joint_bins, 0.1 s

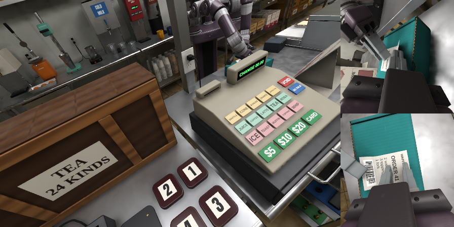R joints -2 65 5 59 -139 -63 59, 575 -41 94, -10 58 -81, 99 17 0, 26. L joints -19 19 71 80 -22 -60 -62, 490 -40 99, 71 -60 -37, -53 -10 -84, 0. Torso joints 727. Base. Camera 1324 -667 579, -75 5 -66, 26 94 -22

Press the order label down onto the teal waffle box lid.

128 127 128 129 128 128 128 71 127 127 129 129 129 127 128 33 128 128 128 128
